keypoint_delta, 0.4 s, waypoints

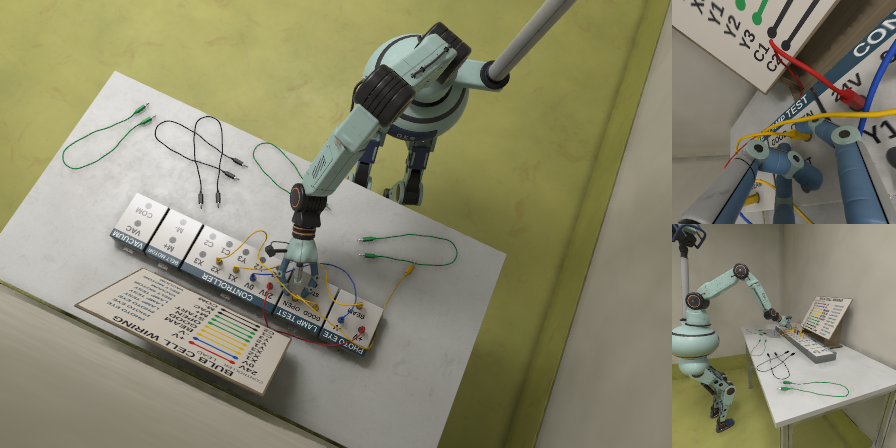R 57 1435 264, -8 49 -87, 6 87 48, 33, tips 0 28 101, 20 12 147, -20 11 146. Base. Camera 1531, 11 95 30, 99 -11 0

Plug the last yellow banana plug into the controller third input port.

R507468551515512504497501503t500500501i500500500m500500500 B500500500
